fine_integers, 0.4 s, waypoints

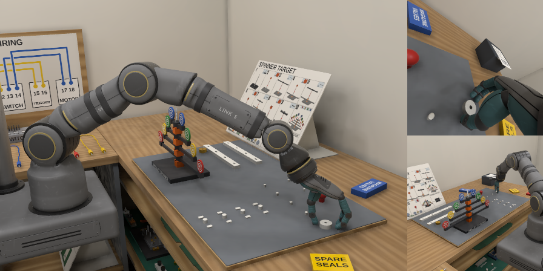R 569 -364 24, 0 0 -100, 71 -71 0, 35, tips 13 15 104, 20 63 105, 6 63 105. Base. Camera -5 -1045 487, 38 88 -29, 91 -41 -4
56903,-36378,2367,29006,12033,9,3515,1268,1548,10418,2001,6323,10513,555,6324,10510,0,0,0

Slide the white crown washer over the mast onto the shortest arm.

56902,-36384,2374,28960,12087,24,2046,1278,2253,10420,2001,5537,10515,553,5430,10513,15,28,-6
